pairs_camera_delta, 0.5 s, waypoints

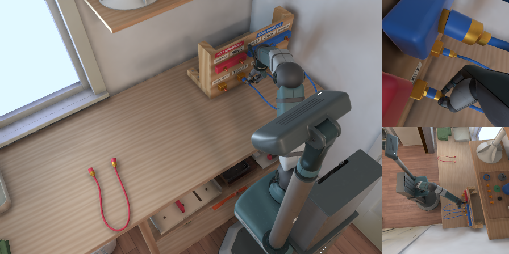R 285 -222 1664, -56 48 68, 80 10 59, 0, tips 11 37 123, 16 59 126, 7 45 63. Base. Camera 1273, -5 -61 -79

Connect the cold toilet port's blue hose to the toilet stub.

position x=+4 y=+4 z=-2 rotation rx=+0.5 ry=-0.1 rz=-0.2 thumb thumb_x=+8 thumb_y=+30 thumb_z=-14 index index_x=+7 index_y=-34 index_z=-17 middle middle_x=+0 middle_y=+0 middle_z=+0 | base forward=+0 left=+0 turn_left=+0.1
